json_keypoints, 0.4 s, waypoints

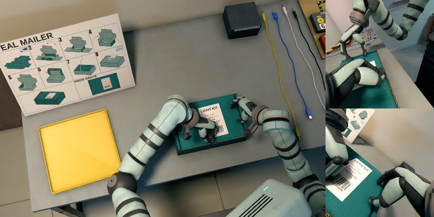R 491 -131 887, 4 25 -97, 100 8 6, 40, tips 13 13 104, 18 66 106, 3 66 105. L 426 -14 864, -48 0 -88, -14 99 7, 0, tips 29 -54 85, 17 -35 53, 4 -35 55. Base. Camera 106 216 2143, 34 -8 -94, -23 -97 0
{"right": {"points": [486.2, -160.4, 1003.6, 460.9, -133.3, 885.6, 520.5, -128.6, 889.1], "thumb": [12.8, 13.2, 104.0], "index": [17.5, 65.6, 105.6], "middle": [3.5, 65.9, 105.1]}, "left": {"points": [483.3, -13.1, 969.4, 424.2, -3.7, 864.9, 427.0, -23.4, 863.4], "thumb": [28.7, -54.5, 85.4], "index": [17.4, -34.9, 53.3], "middle": [4.0, -34.5, 55.2]}, "base": [0.0, 0.0, 0.000]}

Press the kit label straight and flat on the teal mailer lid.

{"right": {"points": [489.6, -166.3, 1015.1, 457.9, -139.1, 897.8, 523.9, -134.1, 899.8], "thumb": [12.8, 7.7, 105.0], "index": [17.5, 71.1, 105.6], "middle": [2.4, 71.3, 107.8]}, "left": {"points": [487.1, 22.5, 1013.7, 434.8, 27.6, 905.4, 439.0, 8.1, 904.3], "thumb": [28.5, -54.7, 85.1], "index": [17.5, -34.8, 53.9], "middle": [5.1, -33.5, 54.1]}, "base": [0.2, 0.1, 0.000]}
